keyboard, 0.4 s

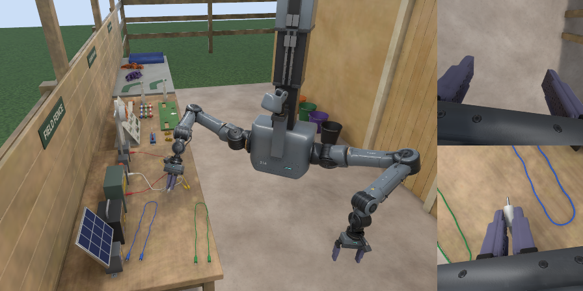R -256 984 1281, -21 80 -56, -95 -5 29, 12. L 556 1104 925, -11 99 -11, -99 -11 2, 94. Base. Camera 1127, 0 50 87, 100 0 0

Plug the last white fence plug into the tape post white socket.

R> a41 f5 w89 e11 j1 x12
